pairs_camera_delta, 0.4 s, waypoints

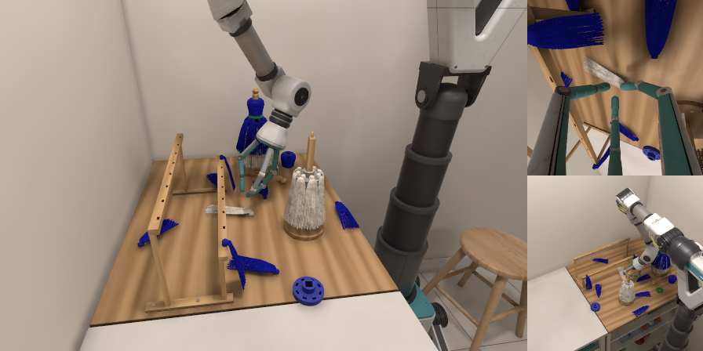R -43 44 836, -40 89 21, 86 45 -26, 22, tips 0 -17 199, 15 9 199, -15 9 200. Base. Camera 518, 1 -87 -49

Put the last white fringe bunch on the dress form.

position x=+7 y=+3 z=-7 rotation rx=+24.3 ry=-33.3 rz=-17.9 thumb thumb_x=+0 thumb_y=-1 thumb_z=+0 index index_x=+0 index_y=+0 index_z=+0 middle middle_x=+0 middle_y=+0 middle_z=+0 | base forward=+0 left=+0 turn_left=+0.0
